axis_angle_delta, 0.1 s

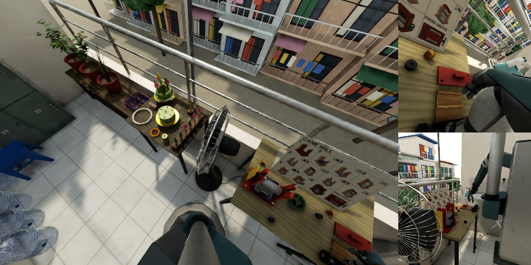R 568 455 110, 4 -14 -99, 63 77 -8, 62, tips 15 8 124, 21 86 126, 4 85 125. Base. Head 125 61. Camera -98 227 895, -28 40 -87, 82 57 0

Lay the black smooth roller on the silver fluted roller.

position: 1.7 -0.9 -0.9; rotation: -0.62 -0.03 0.79 15.3; gripper: 6.2; thumb: 0.0 0.0 0.0; index: 0.0 0.0 0.0; middle: 0.0 0.0 0.0
base: 0.0 0.0 0.0
head: -0.1 0.0
